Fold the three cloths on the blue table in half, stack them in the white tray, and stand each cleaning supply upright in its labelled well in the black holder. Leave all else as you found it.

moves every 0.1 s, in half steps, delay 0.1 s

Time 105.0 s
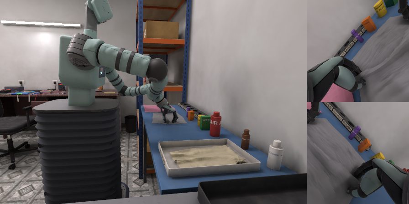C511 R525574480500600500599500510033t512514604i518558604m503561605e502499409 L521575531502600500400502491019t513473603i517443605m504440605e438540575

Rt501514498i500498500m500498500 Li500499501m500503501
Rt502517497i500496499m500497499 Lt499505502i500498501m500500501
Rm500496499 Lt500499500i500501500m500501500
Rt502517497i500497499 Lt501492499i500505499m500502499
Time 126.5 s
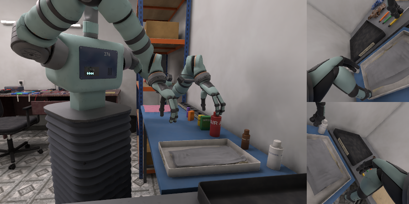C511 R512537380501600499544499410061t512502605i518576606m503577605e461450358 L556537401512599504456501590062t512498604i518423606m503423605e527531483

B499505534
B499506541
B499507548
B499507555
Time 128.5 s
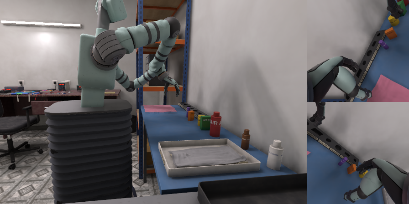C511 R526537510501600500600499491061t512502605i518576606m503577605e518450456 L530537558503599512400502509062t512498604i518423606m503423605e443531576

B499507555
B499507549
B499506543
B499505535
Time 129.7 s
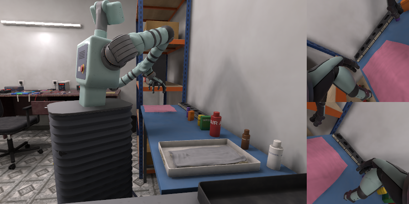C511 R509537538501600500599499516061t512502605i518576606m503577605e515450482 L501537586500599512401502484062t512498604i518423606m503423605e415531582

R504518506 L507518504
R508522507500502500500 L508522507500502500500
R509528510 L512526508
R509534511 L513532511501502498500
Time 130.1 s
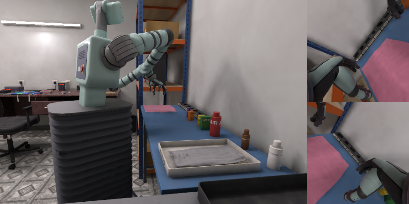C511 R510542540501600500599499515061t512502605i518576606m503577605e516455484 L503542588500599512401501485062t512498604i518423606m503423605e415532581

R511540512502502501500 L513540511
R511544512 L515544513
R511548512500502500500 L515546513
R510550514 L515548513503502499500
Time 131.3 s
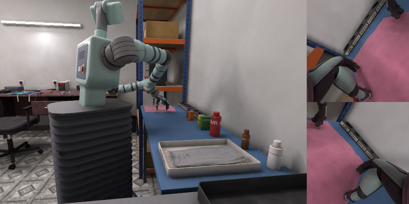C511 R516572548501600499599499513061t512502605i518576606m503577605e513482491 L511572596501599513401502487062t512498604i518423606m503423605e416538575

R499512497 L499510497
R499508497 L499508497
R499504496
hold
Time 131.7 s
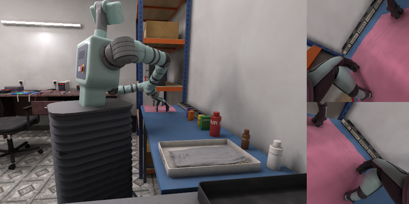C511 R517574548501600500599499513061t512502604i518576606m503577605e513483491 L511574595501599513401503487062t512498604i518423606m503423605e416538574

R499504497t500499500 L500502500t501501500
hold
Rt500502500i500498500m500498500 Lt501498500i500502500m500502500
Rt500505500 Lt501495500m500501500
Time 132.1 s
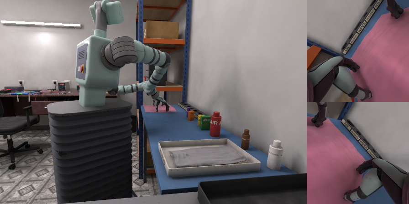C511 R517574548501600500599499513061t513502604i518576606m504577605e513483491 L511575595500599513401502487062t512498604i518423606m503423605e416538574

Rt500511500i500495500m500496500 Lt501489500i499505500m500503500
Rt501516500i500492500m500494500 Lt501484500i499509500m500505500
Ri500492500 Lt501484500
Rt501516499i500493500m500494500 Lt501484499i500508500m500505499
Rt501516499i500494500m500495500 Lt501485499i500507500m500505500
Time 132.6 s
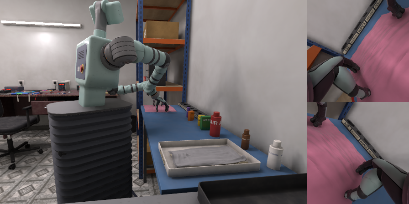C511 R516574548501600500599499514053t513506605i518570606m504573605e513484491 L510574595500599513401502487051t512493604i517430605m503428605e416538574

Ri500494499m500495499 Lt501488499
Rt501511499m500495500 Lt501493499m500503500
Rt500509499 Lt501496500m500503500
Rt500506499i500499500m500499500 Lt501499500i500502500m500501500
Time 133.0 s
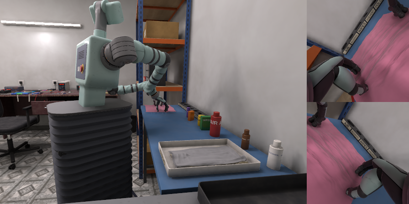C511 R516574548500600500599500514042t513511604i518565605m504567604e513483491 L511574596501599513401503487038t512484604i517433606m503433605e416538574

Rt500502500i500503500m500501500 Lt501503500i500500499m500499500
Rt500499500i500505500 Lt501506500i500498499m500498500
Ri500505501m500502501 Lt501507501i501498500m500498500
Ri500504501 Lt501507501
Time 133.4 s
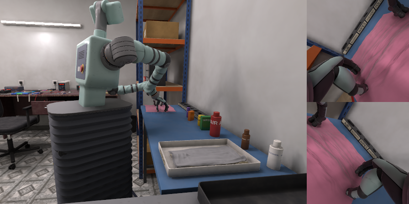C511 R516574548500600500599500513044t513510604i518566605m504567605e513484491 L511575596501599513401503487039t512484604i517433605m503433605e416538574

Lt501508501
Ri500504501m499503501 Lt501509501
Rt500502500i500501500m500501500 Lt501507501i500502500m500502500
Rt500503501 Lt502508501
Rt500504500i500498499m500498500 Lt501503501i500503500m500502500
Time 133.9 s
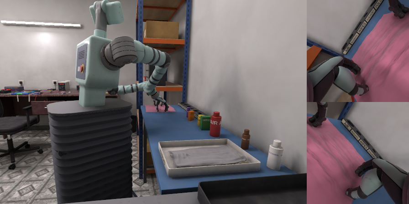C511 R516574548501600500599499514044t513510604i518566606m504567605e513483491 L511574596501599513401503487040t512486604i518432605m503433605e416538574

Rm500499500 Lt501498500
Rt501510499i500494499m500498500 Lt501492499i500505500m500502500
Rt501515498i500492499m500496499 Lt502487498i499508499m500504500
Rt501516498 Lt502487497i499509498m500505499
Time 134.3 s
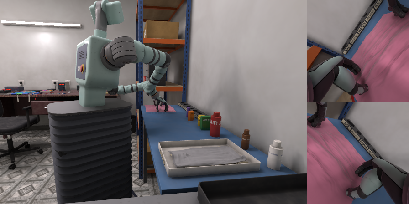C511 R516574548500600500599500514040t513511604i518561604m504566605e513483491 L511574596501599513401503487034t512482604i518436605m503436605e416538574

Rt501516498i500495499m500495499 Lt502487497i500509498m500505499
Rt501515498i500496500m500496500 Lt501493499
R505504497t501515498i500496500m500496500 Lt500500501i500502500m500502500
hold
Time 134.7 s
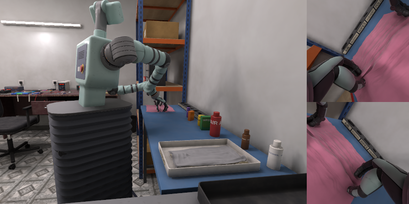C511 R516574548500600500599500514029t512516604i518555604m504561604e513483491 L511575596501599513401503487018t514471602i518441604m503440604e416538574

Rt501514498i500497500m500497500 Li500502501
Rt501514498i500497500m500496500 Lm500501500
Lt500497499i500505499m500503500
Rt501514497i500497499m500496499 Lt500494499i500507499m500504500
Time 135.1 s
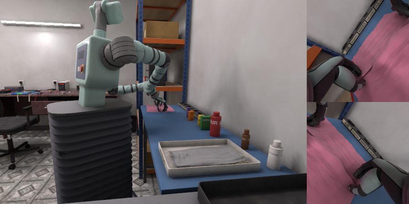C511 R516574548500600500599500514022t513520604i518552604m504558604e513483491 L511575596501599513401503487019t513473603i517442605m503441604e416538574

Ri500496499 Lt500492498i500508498
Rt501513497m500497500 Li500508499m500503500
Lt500495499i500507499m500503500
Ri500498500m500498500 Li500506499
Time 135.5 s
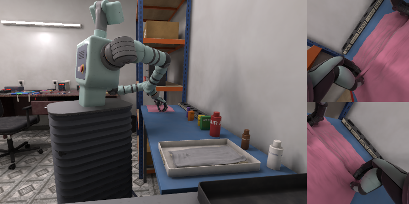C511 R516575548500600500599500514011t513527603i518549603m504554604e513484491 L511575596501599513401503487008t513466601i517446604m503445604e416538574

Rt501507499i500498500m500498500 Lt500497499i500507498m500503499
Ri500498500m500498500 Lt500497499
Ri500498499 Li500507498m500502499
R499500497t501504498i500497499m500497500 L497498497i500506499
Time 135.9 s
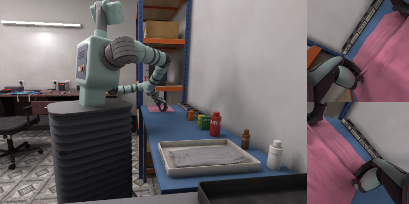C511 R517575548501600500599499513003t513534602i518547603m504552603e513484491 L511575596501599513401503487003t514464601i517448604m503448604e416538574

Rt501505498 Lm500501500
Lt500497499
Rt500504499 Lt501496499i500506498m500501500
Ri499496499m500498500 Lm500502500
hold
R497500497t500505499
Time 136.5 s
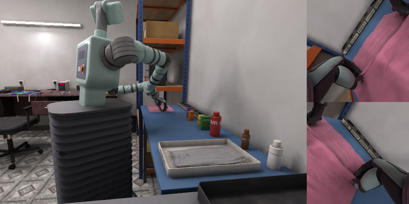C511 R517575548501600500599499514002t513534602i517547603m504550604e513484491 L511575595501599513401503487002t513464602i518449604m503450604e416538574

Rm500497500
Lt500495499
Ri500495499
Rt501506498m500497499 Li500506498
Ri500494499 Lt501495498i500507498m500502500
Ri500494498m500497499
Lt501495498
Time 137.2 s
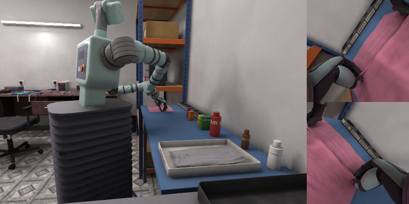C511 R517574548501600500599499514001t513534602i517547604m504549604e513483491 L511575595501599513401503487000t513463602i518450604m503451604e416538574

Rt501507498
R497500497 L498498499t501494498
R497494497 L498492499
R499488497i500493498m500497500 L498486499
R499482497 L501480498t501497499i499505499
R499478496t501507497m500497499 L499476497t501501500i499502500m500499500
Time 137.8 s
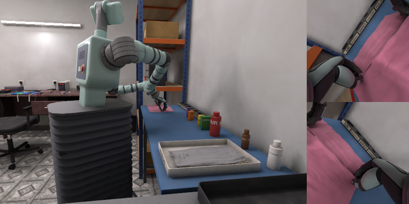C511 R516573548501600500599499513000t513535603i518547605m504548604e513483491 L511573596501599513401503487000t513462602i518451604m503452604e416538575

R500472494t501508497i499492498m500497499 L499470496t501502501m500499501
R500466494 L501466496
R500462494 L499460496
R500456494t501510497i499492497m500497499 L500456494t500499500
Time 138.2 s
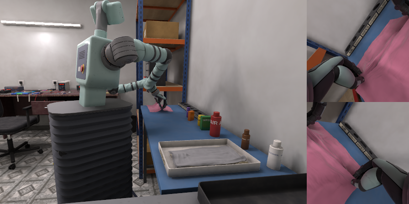C511 R516567548501600500599499513000t513534603i518546605m504546604e514478490 L511567595501599513401503487001t514465603i517452604m503451605e416537576

R501448492 L501448492497500501500m500501500
R502442488 L499442489496500501500
R501440485499500502500t501511496m500497499 L501438485496500501500
R499440483i500491497 L501440484495500503500i500502500
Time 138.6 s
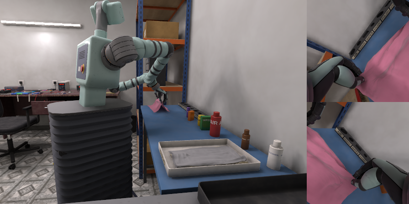C511 R517554546500600500599500514000t513534603i517546605m503546605e517467487 L511554593501599510401502487001t514465603i517452604m503451605e418533579

R501444479 L502444482493500502500e521486505
R501450477 L501450479494500500500t500498500
R502456475m500496498 L502454475494500500500
R503462473i499491496 L501460471496500501500i500502499
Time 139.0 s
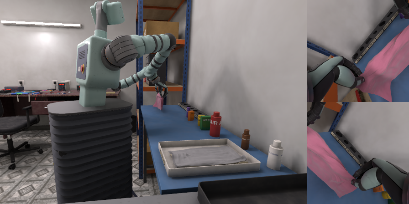C511 R517543541500600500599500514000t513534604i518546605m503546605e519457482 L511543589500600505401501487001t514465604i517452605m503452605e422530580

R501468471 L503468472496500501500t500497499i500503499m500501500
R503472472500502500500m501497499 L503474473496500501500
R502478475 L502478475496500501500
R501482479 L501480479496500499500
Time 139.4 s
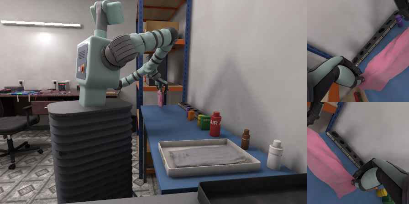C511 R518538536500600500599500513000t513534604i517546605m503546605e520452478 L512538584500600503401500486000t514465604i517452605m503452605e424529581

R502486482 L499484483
R501488484 L501488485498500499500
R499492489 L501492490
hold
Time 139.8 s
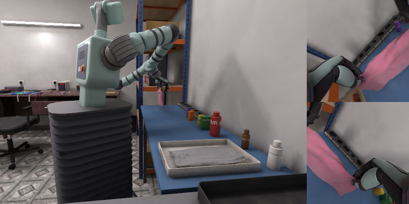C511 R518536533500600500599500513000t513534604i517546605m504545605e521449475 L512536581500600501401500487000t514465603i517452605m503452605e425528581

hold
hold
hold
hold
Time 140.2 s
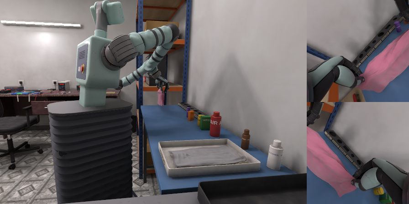C511 R518536533500600500599500513000t513534604i517546605m504545605e521449475 L512536581500600501401500487000t514465603i517452605m503452605e425528580

hold
hold
hold
hold
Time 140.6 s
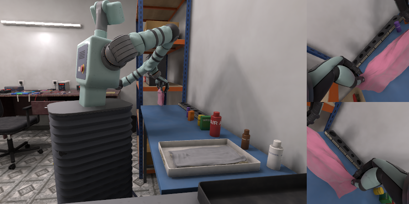C511 R518536533500600500599500513000t513534604i517546605m504545605e521449475 L512536581500600501401500487000t514465603i517452605m503452605e425528580

hold
hold
R491492495 L496492494500504500500
R484486490 L494486492500508500500
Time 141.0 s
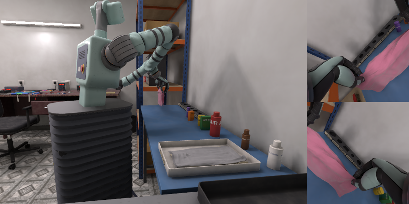C511 R517535533500600500599500513000t513534604i517546605m504545605e521448475 L512535580500600501401500488000t514465603i517452605m503452605e425528581

R475482487 L491482490500512500500
R465480484500498500500 L487480487500516500500
R458480482 L487478483500518500500
R453482482 L487480481500520500500
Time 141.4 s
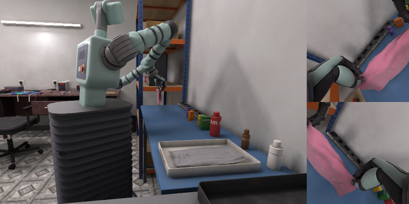C511 R511532530500600500599500514000t513534604i517546605m504545605e519445475 L510532579500600500400500497000t514465603i517452605m503452605e425527582

R457486483 L487486483499520502500
R463490485 L488490485499516502500
R472494489 L492492487500512500500
R480496491 L495496490500510500500
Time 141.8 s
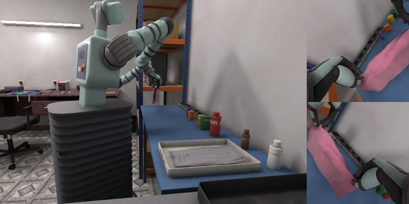C511 R502530528500600500599500514000t513534604i517546605m504545605e514440477 L508530575500600500401500511000t514465603i517452605m503452605e424525584

R489496494
hold
L499496497
hold
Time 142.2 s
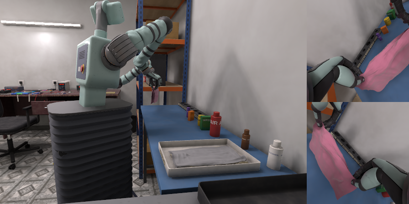C511 R500530527500600500599500514000t513534604i517546605m504545605e512439478 L507530575500600500401500514000t514465603i517452605m503452605e423525584

hold
hold
hold
hold
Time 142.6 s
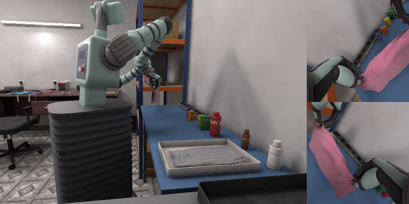C511 R500530527500600500599500514000t513534604i517546605m504545605e512439478 L507530575500600500401500514000t514465603i517452605m503452605e423525584

hold
B500499495
B500498487
B500497479
B501496472
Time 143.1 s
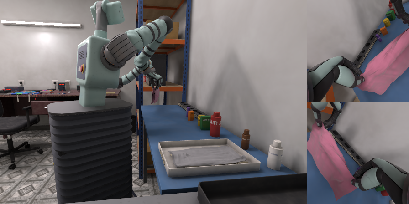C511 R503530524500600500599500510000t513534604i517546605m504545605e513439474 L511530571500600500402500517000t514465603i517452605m503452605e428525583

B501495465
B501494457
B500493450
B500492445
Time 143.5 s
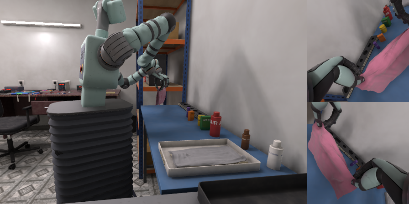C511 R510530513500600500600500499000t513534604i517546605m504545605e515440464 L523530559500600500404500528000t514465603i517452605m503452605e439525580

B501492440
B501491434
B501490430
B501489426
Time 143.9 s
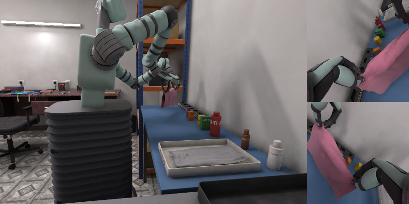C511 R519530491500600500598500480000t513534604i517546605m504545605e514439444 L541530534500600500411500546000t514465603i517452605m503452605e462525572

B501489423
B500489421
B500489420
B501489419
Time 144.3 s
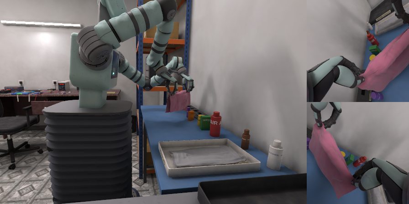C511 R524530462500600500590500457000t513534604i517546605m504546605e508439418 L556530499500600500425500566000t514465603i517452605m503452605e487525555

B501488418
B501488419
R497498497 B501489421
B501490424
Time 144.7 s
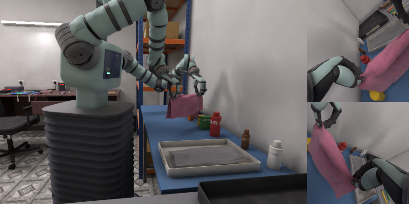C511 R522530432500600500577500436000t512534603i517546605m504546605e496439393 L562530459500600500444500583000t514465603i517452605m503452605e509525530

B500490427
B500490430
B501490434
B501491440
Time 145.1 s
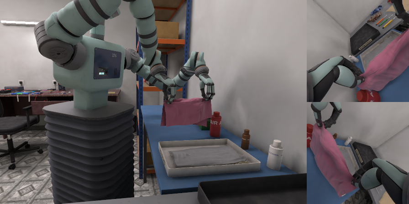C511 R513530407500600500561500421000t512534603i517546605m504546605e479439374 L558530424500600500463500593000t514465603i517452605m503452605e524525505

B501493446
B501494452
B501494459
B500495466
